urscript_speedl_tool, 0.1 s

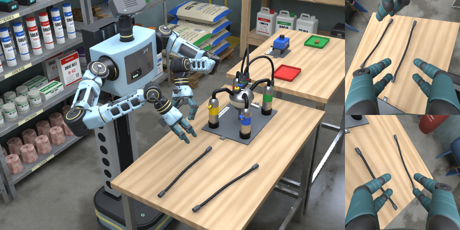R 14 948 1335, 56 82 -13, 33 -36 -87, 45, tips 19 -30 131, 19 30 131, -19 30 131, -19 -30 131. L 5 972 1502, 4 84 -54, -94 21 27, 44, tips 19 30 131, 19 -30 131, -19 -30 131, -19 30 131. Base. Camera 1179, -2 54 84, 100 5 0

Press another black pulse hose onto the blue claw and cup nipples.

speedl(in_tool([0.000, 0.000, 0.000, 0.00, 0.00, 0.00]), a=5) # right
rq_move(153) # right
set_thumb([0.000, 0.000, 0.000]) # right
set_index([0.000, 0.000, 0.000]) # right
set_middle([0.000, 0.000, 0.000]) # right
set_ring([0.000, 0.000, 0.000]) # right
speedl(in_tool([0.000, 0.000, 0.000, 0.00, 0.00, 0.00]), a=5) # left
rq_move(155) # left
set_thumb([0.000, 0.000, 0.000]) # left
set_index([0.000, 0.000, 0.000]) # left
set_middle([0.000, 0.000, 0.000]) # left
set_ring([0.000, 0.000, 0.000]) # left
set_base([0.008, -0.035, 0.00])
